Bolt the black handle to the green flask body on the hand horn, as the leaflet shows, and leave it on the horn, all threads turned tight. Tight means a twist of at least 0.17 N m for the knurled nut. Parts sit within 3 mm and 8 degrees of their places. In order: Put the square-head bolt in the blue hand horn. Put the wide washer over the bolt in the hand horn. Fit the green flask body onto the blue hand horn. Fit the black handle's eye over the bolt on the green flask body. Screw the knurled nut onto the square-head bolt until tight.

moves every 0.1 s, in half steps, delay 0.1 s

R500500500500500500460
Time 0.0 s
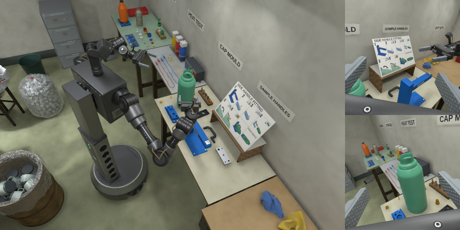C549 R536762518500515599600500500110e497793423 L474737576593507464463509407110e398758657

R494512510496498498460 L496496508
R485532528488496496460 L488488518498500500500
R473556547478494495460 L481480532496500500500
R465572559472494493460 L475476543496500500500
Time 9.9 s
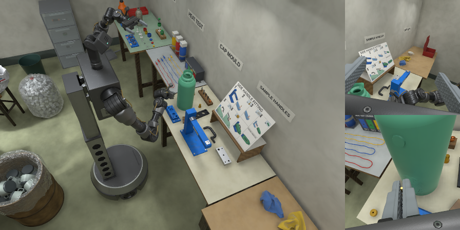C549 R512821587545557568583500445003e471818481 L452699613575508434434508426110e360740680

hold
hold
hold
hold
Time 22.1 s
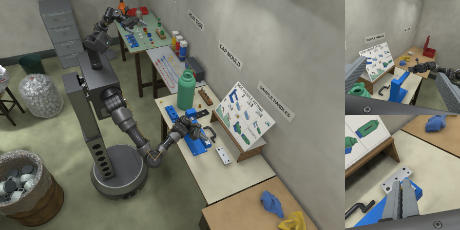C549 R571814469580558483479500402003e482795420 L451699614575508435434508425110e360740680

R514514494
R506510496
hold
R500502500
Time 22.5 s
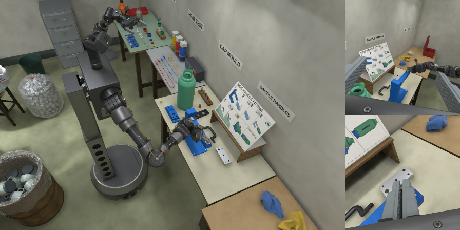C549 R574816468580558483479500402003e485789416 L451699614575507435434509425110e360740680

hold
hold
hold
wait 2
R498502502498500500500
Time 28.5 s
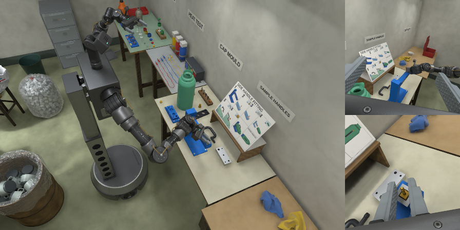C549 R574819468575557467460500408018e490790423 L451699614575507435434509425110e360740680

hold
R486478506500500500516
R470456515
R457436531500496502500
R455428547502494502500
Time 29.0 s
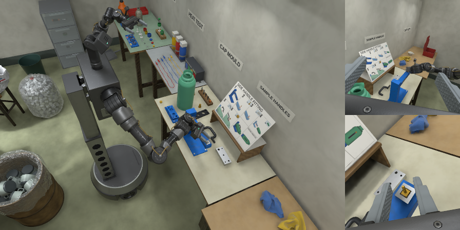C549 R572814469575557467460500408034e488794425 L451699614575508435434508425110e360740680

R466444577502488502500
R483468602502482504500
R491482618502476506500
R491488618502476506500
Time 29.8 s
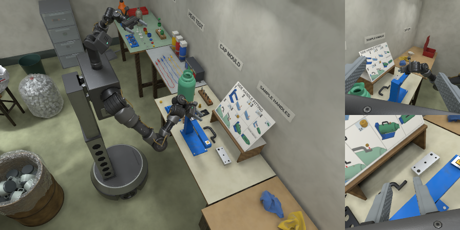C549 R561801509577563490486501401034e488808459 L451699614575508435434509425110e360740680

R453498609500472508500
R447502605500472508500
R441512600500474508500
R438526596500474508500
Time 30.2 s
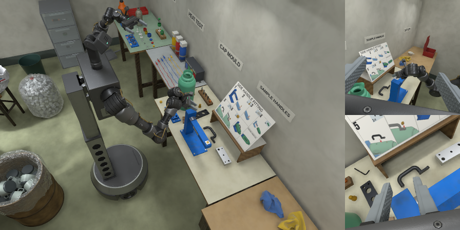C549 R552800532574567505506501400034e485810476 L451699614575508435434508425110e360740680

R442546587498476506500
R450566579498478506500
R462586565500482506500
R473598551500486506500
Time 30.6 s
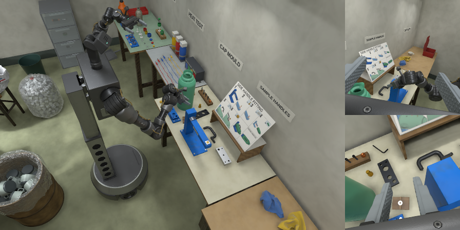C549 R540809550569571516523500403034e481812483 L451699614575507435434509425110e360740680

R487608536500490506500
R495612524500494504500
R500614512500496504500
R506614504498498504500e547460473
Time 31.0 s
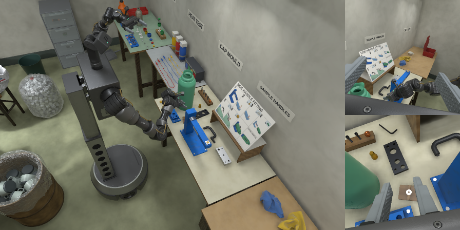C549 R536833560565573521530500405034e491805474 L451699614575507435434509425110e360740680

R508602500e534470487
R506586498e522478495
R504564498
R502546498
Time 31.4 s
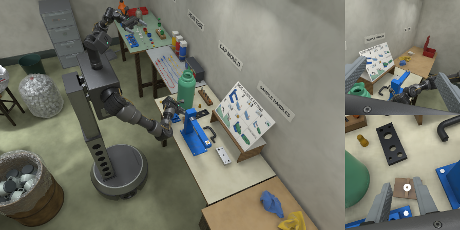C549 R537853560564574520531500405034e496800473 L451699614575507435434508425110e360740680

R502524498
hold
hold
hold
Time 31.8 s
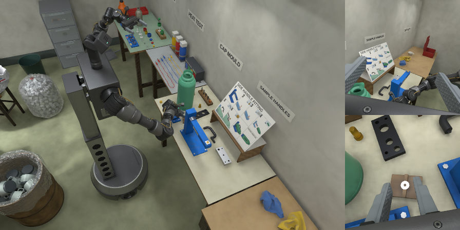C549 R537858560563574521531500405034e497800473 L451699614575507435434509425110e360740680

hold
R504514502
R510530506
R514540508
R516542506
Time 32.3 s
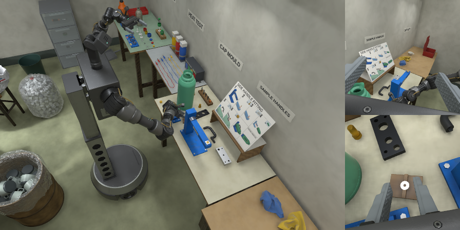C549 R538861560563575521531500405034e497800475 L451699614575507435434509425110e360740680

R512538504
R510528504
R506518502
R502512500
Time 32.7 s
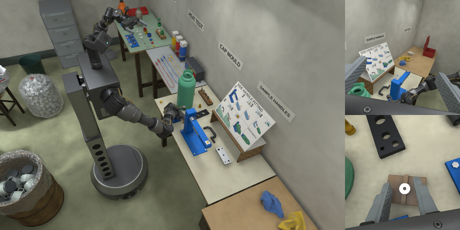C549 R541869562563575521531500405034e497800479 L451699614575507435434508425110e360740680

hold
R500502500
hold
hold
hold
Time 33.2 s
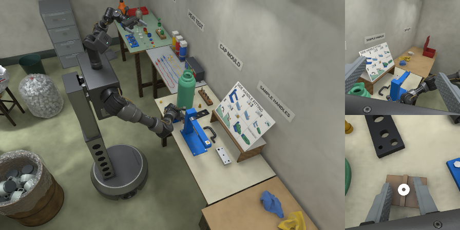C549 R541870562563575521531500405034e496800479 L451699614575507435434509425110e360740680

R500498500500500500496
hold
hold
R500500500500500500496
hold
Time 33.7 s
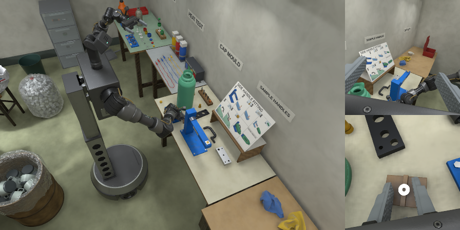C549 R541870562563575521531500405026e496800479 L451699614575507435434508425110e360740680

R500500500500500500496
hold
R500500500500500500496
hold
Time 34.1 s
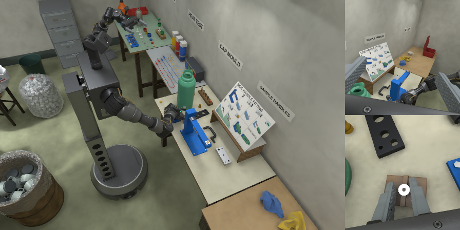C549 R541870562563575521531500405018e496800479 L451699614575507435434508425110e360740680

R500500500500500500496
hold
R500500500500500500496
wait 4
R500474500
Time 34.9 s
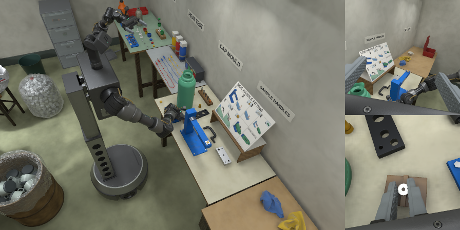C549 R541870562563575521531500405016e496800479 L451699614575507435434509425110e360740680

R498446498
R484422494502496502500
R464420487506492504500
R441430471510484506500
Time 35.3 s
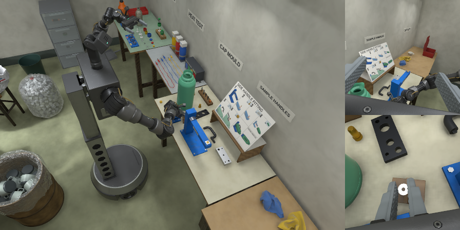C549 R539859561562575523533502406016e498799475 L451699614575507435434508425110e360740680

R429450454512480506500
R434458436514480506500e475512393
R450458421512482506500e475504387
R472458409510484506500
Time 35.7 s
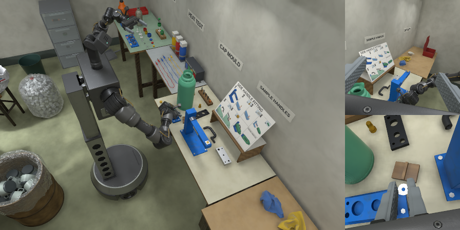C549 R526847551556574537545511411016e495801457 L451699614575507434434509425110e360740680

R490458404508488504500
R506460404506494502500
R520460403504498502500
R532460403
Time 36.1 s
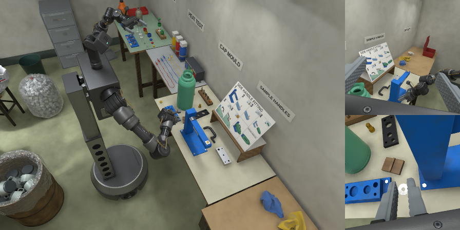C549 R525838531552573545550517415016e492796435 L451699614575507434434508425110e360740680

R538462405498502502500
R542460407498504500500
R546458411498508500500
R550458413496510498500
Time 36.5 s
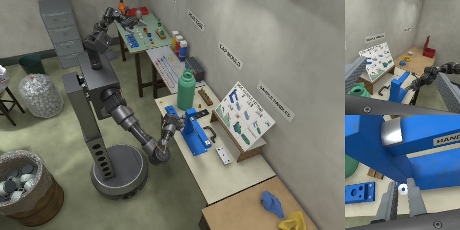C549 R533830512552574544549517414016e492782418 L451699614575507435434508425110e360740680

R554454413494510498500
R554452415494512498500
R556450417494514498500
R556450417492514496500
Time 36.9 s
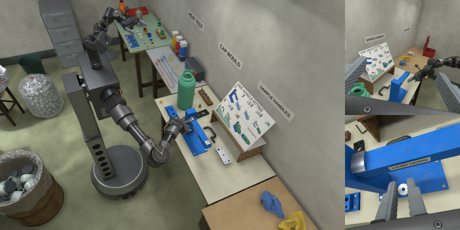C549 R544820494556574537542513410016e491767407 L451699614575507435434509425110e360740680

R558446419492514496500
R556444421490516496500
R554446423490518496500
R550466431490516494500
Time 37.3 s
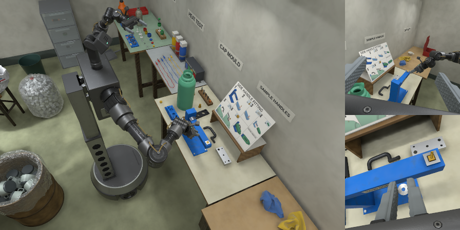C549 R555809477561575526532506405016e490756401 L451699614575507435434509425110e360740680

R541490443490514496500
R527514463494510496500
R512526484
R502522496
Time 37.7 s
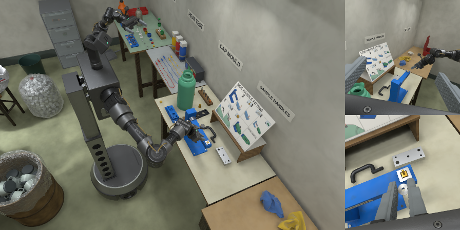C549 R563808467565574516524501403016e490753399 L451699614575507435434509425110e360740680

hold
hold
hold
hold
R512504504
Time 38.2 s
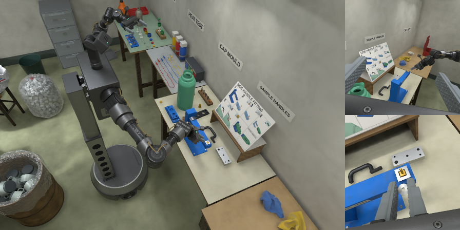C549 R563810466565574516524501403016e489754399 L451699614575507435434509425110e360740680

R526508507498500500500
R536510511
R540510511
R532510509
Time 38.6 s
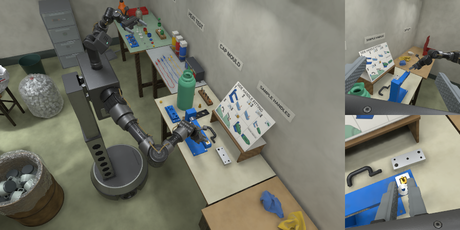C549 R568811468565574516524500403016e491757402 L451699614575508435434509425110e360740680

R524510507
R512508504
R506506502
R502504500
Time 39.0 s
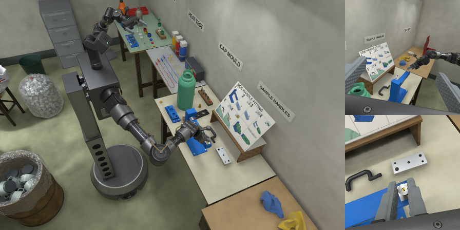C549 R573813469565574516524500403016e493760405 L451699614575507435434509425110e360740680

hold
hold
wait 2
R500498500500500498500
R500500500
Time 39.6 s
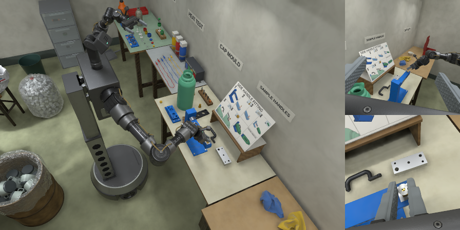C549 R573814469566574516524500403016e493760405 L451699614575507435434509425110e360740680

R500504500
R500504500
R500504500
R500504500
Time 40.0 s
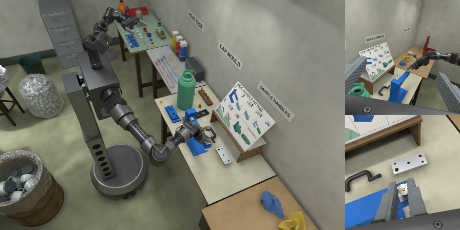C549 R573814469566574516524499403016e493760405 L451699614575507435434508425110e360740680

R500506500
R500506500
R498510500
R498512500
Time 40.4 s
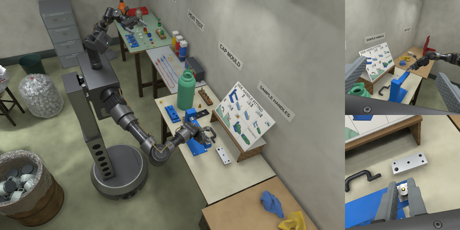C549 R573816469566574516524500403016e493761405 L451699614575507435434509425110e360740680

R500512500
R500510500
R500512500
R500510500
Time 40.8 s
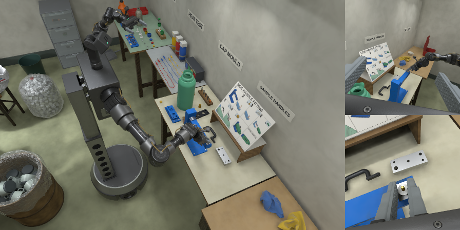C549 R573818469566574516524499403016e493762405 L451699614575507435434509425110e360740680

R500506500
R500504500
hold
hold
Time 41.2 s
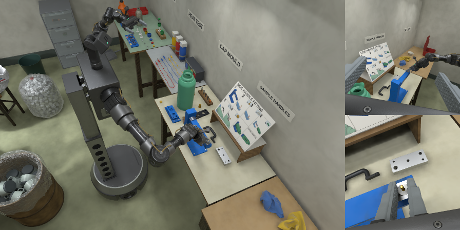C549 R573820469566574516524500403016e492762405 L451699614575507435434509425110e360740680

R500500500500500500516
hold
hold
hold
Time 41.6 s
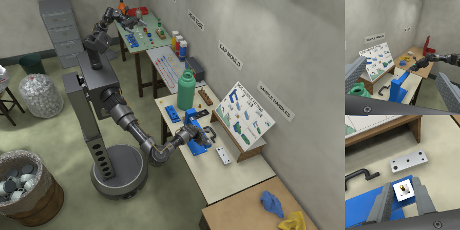C549 R573820469566574516524500403032e492762405 L451699614575507435434509425110e360740680

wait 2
R488474496500500500540
R476448497500500500540
R466422503502498498540
R463416521504496496540
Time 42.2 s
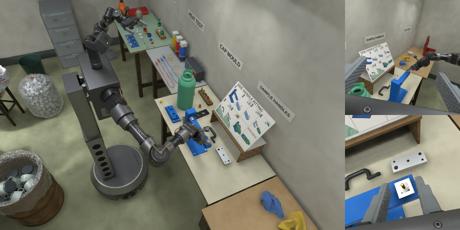C549 R571815469566573516524500403047e492760404 L451699614575508435434508425110e360740680

R473430557506490492540
R488454592508486488534e529512531
R495472614510484486500
R497476618510484486500
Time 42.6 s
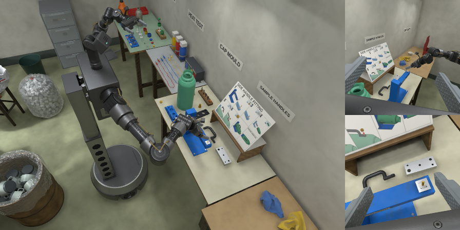C549 R565801479569569523530502405105e495757405 L451699614575507435434509425110e360740680

R491478618510482486500
R485474614512484484500
R479474611512486484500
R475476613510486486500
